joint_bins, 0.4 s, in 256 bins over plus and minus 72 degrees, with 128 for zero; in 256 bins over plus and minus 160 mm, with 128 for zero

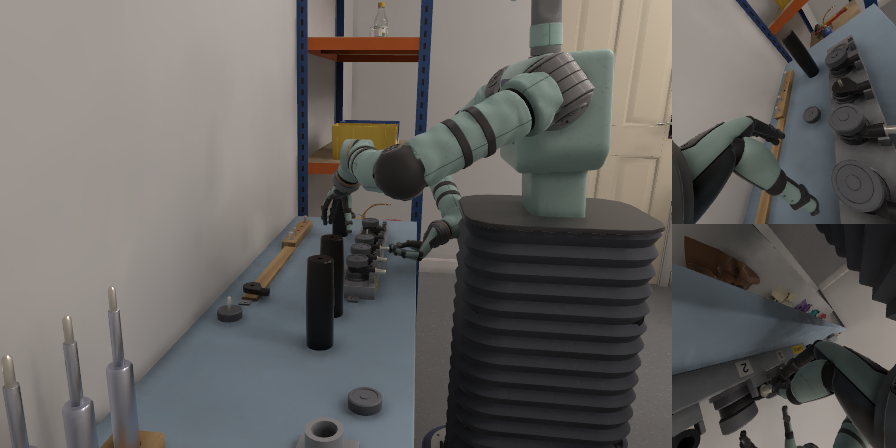R joints 44 44 -111 115 -44 -74 24, 329 -72 54, 99 12 2, -10 90 -43, 0, tips 12 37 103, 18 42 105, 3 40 105. L joints 60 35 -65 101 64 -67 48, 462 -10 126, 0 0 -100, -65 76 0, 81, tips 13 8 104, 18 -87 105, 4 -87 106. Torso joints 286. Base. Camera 283 1220 451, 14 -96 -25, -99 -15 1

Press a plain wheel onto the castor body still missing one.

128 128 128 128 128 128 128 0 128 130 127 127 126 128 128 127 127 128 128 128 128 128 128 128 255 128 128 128 128 128 128 128 128 128 128 128 128 128
